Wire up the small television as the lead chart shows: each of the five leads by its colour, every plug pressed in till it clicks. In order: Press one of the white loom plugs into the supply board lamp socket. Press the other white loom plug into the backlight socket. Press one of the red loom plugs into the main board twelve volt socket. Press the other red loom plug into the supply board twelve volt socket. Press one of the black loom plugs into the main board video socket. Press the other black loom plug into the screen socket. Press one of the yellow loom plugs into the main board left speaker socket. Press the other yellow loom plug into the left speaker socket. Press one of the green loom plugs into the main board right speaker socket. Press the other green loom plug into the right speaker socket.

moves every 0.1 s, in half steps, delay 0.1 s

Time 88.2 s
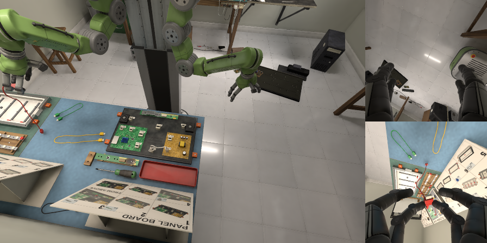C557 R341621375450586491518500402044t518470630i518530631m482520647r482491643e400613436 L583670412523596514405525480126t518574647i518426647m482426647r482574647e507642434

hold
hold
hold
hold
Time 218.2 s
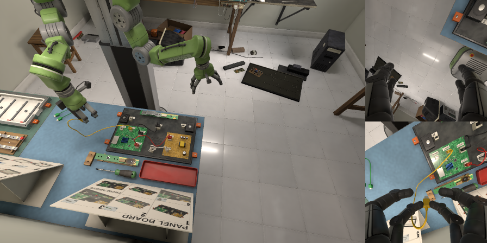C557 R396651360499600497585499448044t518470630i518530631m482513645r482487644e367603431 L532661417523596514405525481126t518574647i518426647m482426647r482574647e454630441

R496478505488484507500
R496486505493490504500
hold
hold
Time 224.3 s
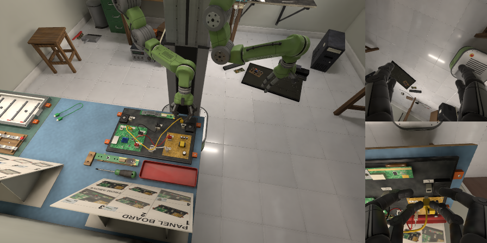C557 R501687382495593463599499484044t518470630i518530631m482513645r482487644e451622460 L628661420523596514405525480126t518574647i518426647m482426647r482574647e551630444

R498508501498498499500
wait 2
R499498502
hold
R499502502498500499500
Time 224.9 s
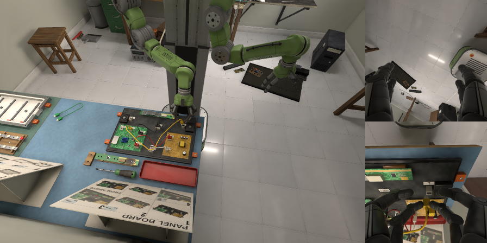C557 R501688382495592462599499485044t518470630i518530631m482513645r482487644e451622461 L628661420523596514405525480126t518574647i518426647m482426647r482574647e551630444

R499508502496500501500
R499514502496498501500
R501514502496498501500
R499514502
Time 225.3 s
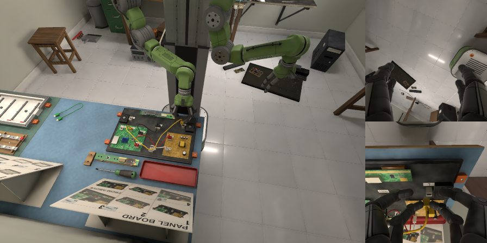C557 R501690382495592461599499486044t518470630i518530631m482513645r482487644e450623461 L628661420523596514405525480126t518574647i518426647m482426647r482574647e551630444

R499514502
R498512501
R497512503
hold
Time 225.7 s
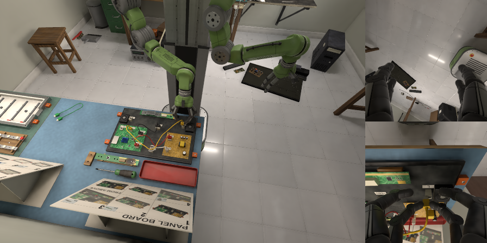C557 R501692382495591459599499486044t518470630i518530631m482513644r482487644e450623461 L628661421523596514405525480126t518574647i518426647m482426647r482574647e551630444

hold
hold
hold
R498498501
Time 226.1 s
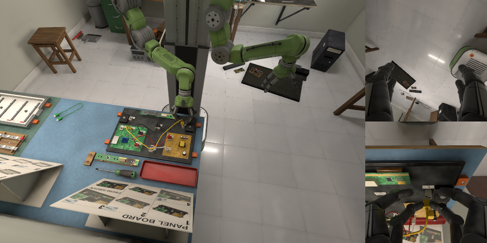C557 R501692382495591458599499486044t518470630i518530631m482513644r482487643e450623461 L628661421523596514405525480126t518574647i518426647m482426647r482574647e551630444

R498490501
R498490499
hold
R500500500
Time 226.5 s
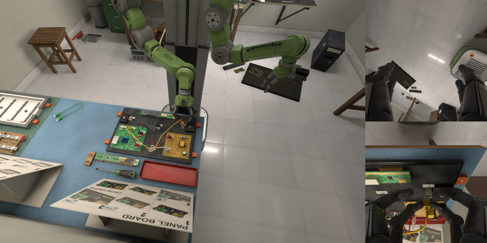C557 R501691382495591459599499486044t518470630i518530631m482514644r482487644e450623462 L628661420523596514405525480126t518574647i518426647m482426647r482574647e551630444

R500502500
R498504501
R496508501
R497512503
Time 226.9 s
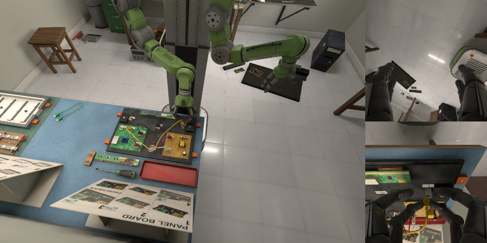C557 R501691382495591459599499486044t518470630i518530631m482514644r482487644e450623461 L628661420523596514405525480126t518574647i518426647m482426647r482574647e551630444

R497512503
R497512503
hold
hold
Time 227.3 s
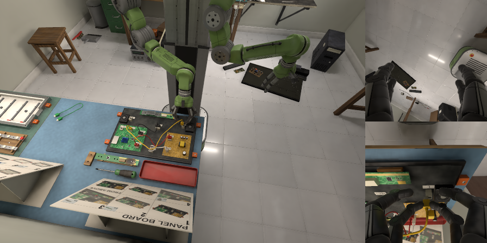C557 R501692382495591458599499486044t518470630i518530631m482513644r482487643e450623461 L628661421523596514405525480126t518574647i518426647m482426647r482574647e551630444

R496502501
R496494501
R498486501
R499482502
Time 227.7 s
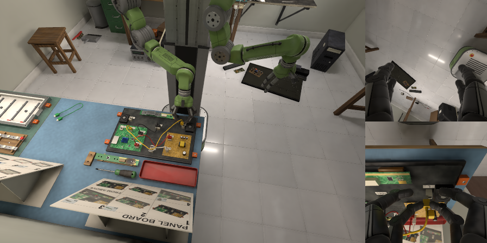C557 R501692382495591459599499486044t518470630i518530631m482514644r482487644e450623462 L628661420523596514405525480126t518574647i518426647m482426647r482574647e551630444

R499486502
hold
hold
hold
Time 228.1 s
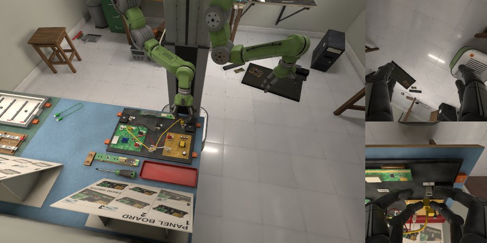C557 R501689382495591459599499486044t518470630i518530631m482514644r482487644e450623462 L628661420523596514405525480126t518574647i518426647m482426647r482574647e551630444

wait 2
R498502501
R498506501498502499500
R499510502
R500512500499500498500
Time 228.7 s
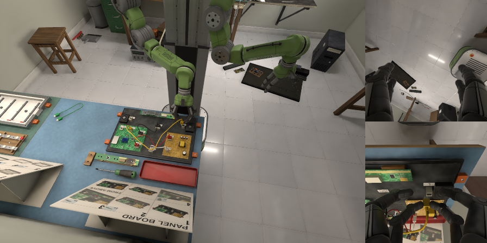C557 R501690382495591459599499486044t518470630i518530631m482514644r482487644e450623462 L628661420523596514405525480126t518574647i518426647m482426647r482574647e551630444

R500514500499500498500
R498512501
R497510503
R497512503
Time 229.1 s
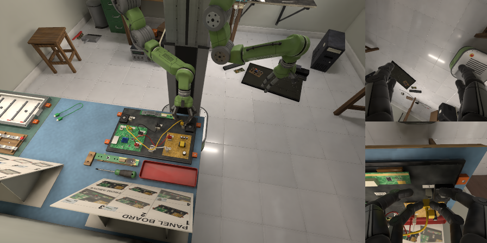C557 R501692382496591458599498485044t518470630i518530631m482514644r482487643e450623462 L628661420523596514405525480126t518574647i518426647m482426647r482574647e551630444

hold
hold
R496510501
hold
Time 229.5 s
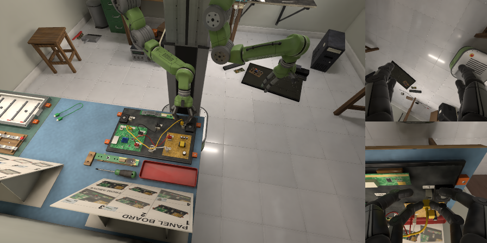C557 R501692382496590457599498485044t518470630i518530631m482513644r482487643e450623462 L628661421523596514405525480126t518574647i518426647m482426647r482574647e551630444

R496508501
R498498501
R500488500
R501488498
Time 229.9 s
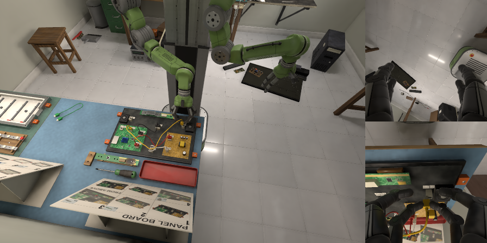C557 R501692382496590457599498485044t518470630i518530631m482514644r482487643e450623462 L628661421523596514405525480126t518574647i518426647m482426647r482574647e551630444

hold
hold
R499502502
R498506501
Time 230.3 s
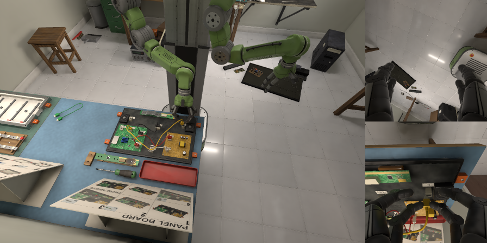C557 R501691382496591458599498485044t518470630i518530631m482514644r482487644e450623462 L628661420523596514405525480126t518574647i518426647m482426647r482574647e551630444

R498510501
R498512501
R498510501
R497510503
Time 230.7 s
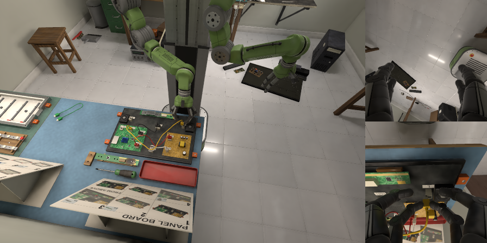C557 R501692381496591458599498485044t518470630i518530631m482514644r482487643e450623462 L628661420523596514405525480126t518574647i518426647m482426647r482574647e551630444

hold
hold
hold
hold
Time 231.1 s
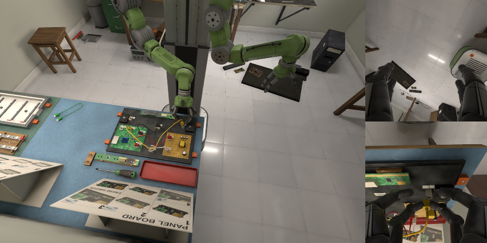C557 R501692382496590457599498485044t518470630i518530631m482514644r482487643e450623462 L628661421523596514405525480126t518574647i518426647m482426647r482574647e551630444

R496500501
R496492501
R498486499
R500482500
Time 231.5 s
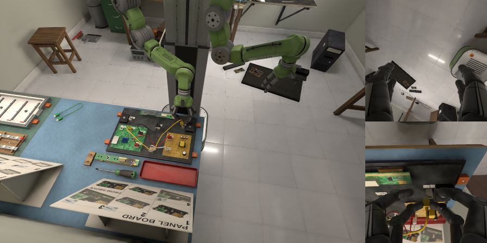C557 R501691382496591458599498485044t518470630i518530631m482514644r482487644e450623462 L628661420523596514405525480126t518574647i518426647m482426647r482574647e551630444

R499486502
hold
R498498501
hold
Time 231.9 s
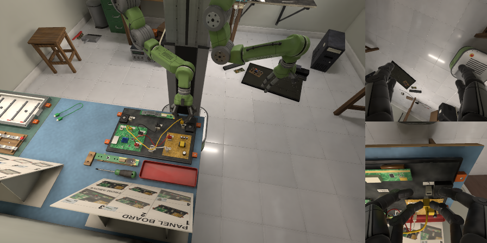C557 R501689382496591458599498485044t518470630i518530631m482514644r482487644e450623462 L628661420523596514405525480126t518574647i518426647m482426647r482574647e551630444

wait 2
R499504502
R501506502
R502510501
R502512501500498500500
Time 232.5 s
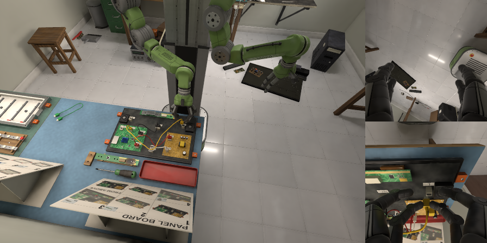C557 R501690382496591458599498485044t518470630i518530631m482514644r482487644e450623462 L628661420523596514405525480126t518574647i518426647m482426647r482574647e551630444

R499514502
R497514503
R497510503
R495512503
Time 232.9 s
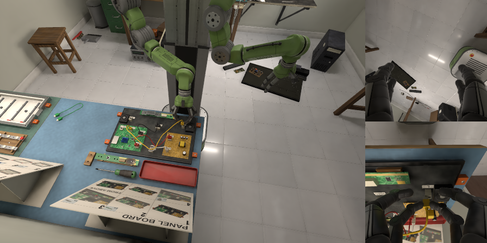C557 R501692382496591458599498486044t518470630i518530631m482514644r482487644e450623462 L628661420523596514405525480126t518574647i518426647m482426647r482574647e551630444

hold
hold
hold
R498500501
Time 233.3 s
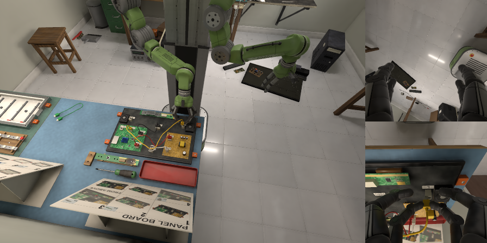C557 R501692382496590457599498486044t518470630i518530631m482514644r482487643e450623462 L628661421523596514405525480126t518574647i518426647m482426647r482574647e551630444

R498490499
R499490498
hold
hold
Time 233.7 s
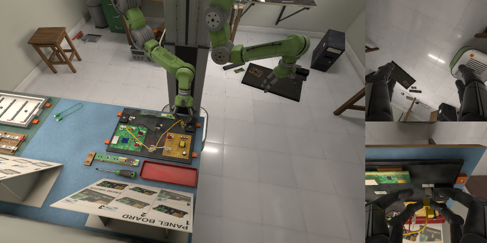C557 R501691382496591458599498486044t518470630i518530631m482514644r482487644e450623462 L628661420523596514405525480126t518574647i518426647m482426647r482574647e551630444

R498502501
R498506501
R498510501
R498512501
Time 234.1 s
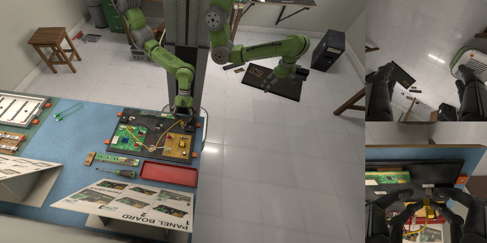C557 R501692382496591458599498486044t518470630i518530631m482514644r482487644e450623462 L628661420523596514405525480126t518574647i518426647m482426647r482574647e551630444

R497512503
R495512503
R495512503
hold
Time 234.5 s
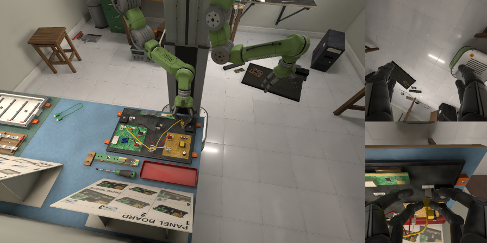C557 R501692382496590457599498486044t518470630i518530631m482514644r482487643e450623462 L628661421523596514405525480126t518574647i518426647m482426647r482574647e551630444

hold
hold
R495502503
R495494503
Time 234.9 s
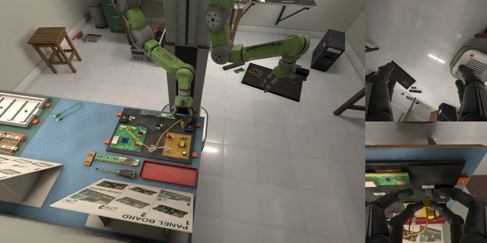C557 R501692382496590457599498486044t518470630i518530631m482514644r482488643e450623462 L628661421523596514405525480126t518574647i518426647m482426647r482574647e551630444

R496486499
R498480499
R499486502
hold
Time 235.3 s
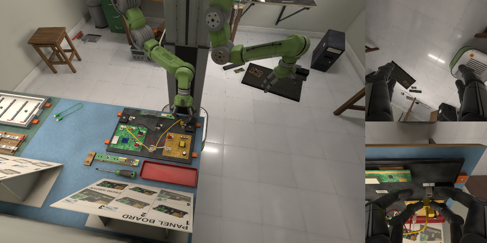C557 R501690382496591458599498486044t518470630i518530631m482514644r482487644e449623462 L628661420523596514405525480126t518574647i518426647m482426647r482574647e551630444

hold
hold
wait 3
R498498499
hold
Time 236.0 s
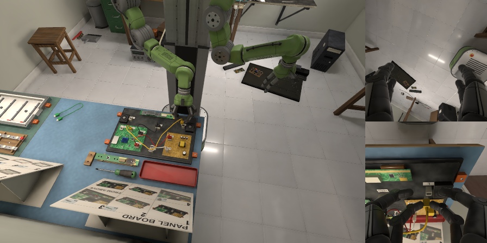C557 R501689382496591458599498486044t518470630i518530631m482514644r482487644e450623462 L628661420523596514405525480126t518574647i518426647m482426647r482574647e551630444

hold
hold
R502502501
R504504501
R506506500
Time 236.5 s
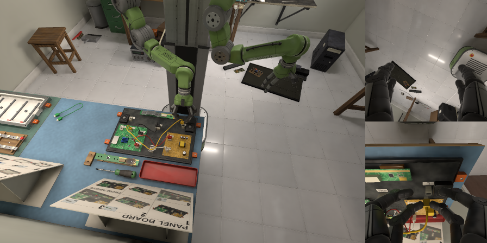C557 R501690381496591458599498486044t518470630i518530631m482514644r482487644e450623462 L628661420523596514405525480126t518574647i518426647m482426647r482574647e551630444

R507508498
R504510499501500498500
R502512501
R499512502
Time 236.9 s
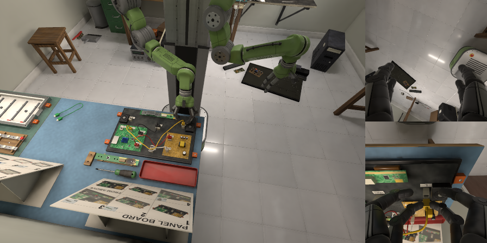C557 R503691381496591458599498486044t518470630i518530631m482514644r482487644e451623461 L628661420523596514405525480126t518574647i518426647m482426647r482574647e551630444

R497510503
R495510503
R496510501
R496510501
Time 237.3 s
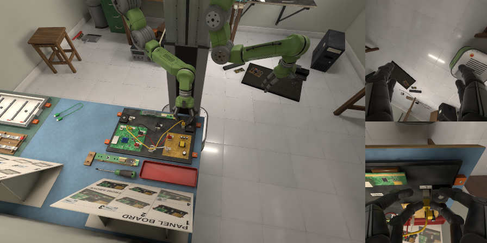C557 R503693381497591458599497486044t518470630i518530631m482514644r482487643e451623461 L628661421523596514405525480126t518574647i518426647m482426647r482574647e551630444

hold
hold
R496512499
R495514496
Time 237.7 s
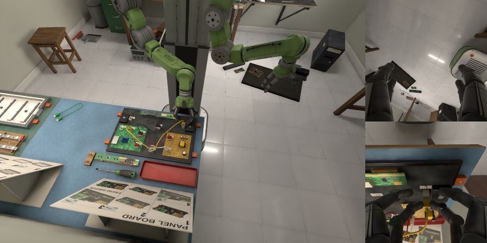C557 R503693381497591458599497486044t518470630i518530631m482514644r482487643e451623461 L628661421523596514405525480126t518574647i518426647m482426647r482574647e551630444

R494514498
R495514503
R495514505
R495514505
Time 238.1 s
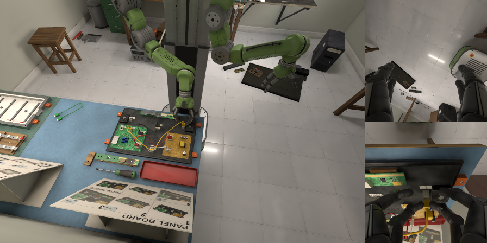C557 R503693381497590457599497486044t518470630i518530631m482514644r482488643e451624461 L628661421523596514405525480126t518574647i518426647m482426647r482574647e551630444

R495514503
R494514500
hold
hold
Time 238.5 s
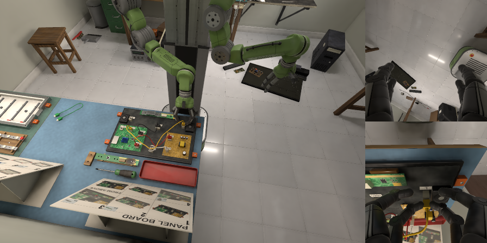C557 R503694381497590457599497486044t518470630i518530631m482514644r482488643e451624461 L628661421523596514405525480126t518574647i518426647m482426647r482574647e551630444

hold
R494514498
R493516496
hold
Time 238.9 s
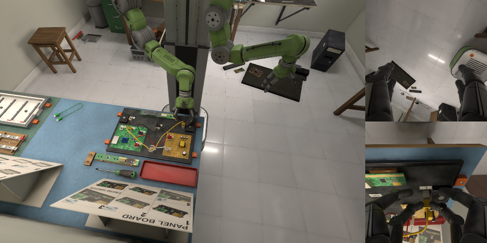C557 R503694381497590457599497486044t518470630i518530631m482514644r482488643e451624461 L628661421523596514405525480126t518574647i518426647m482426647r482574647e551630444

R496512501
R497512503
R495512503
hold
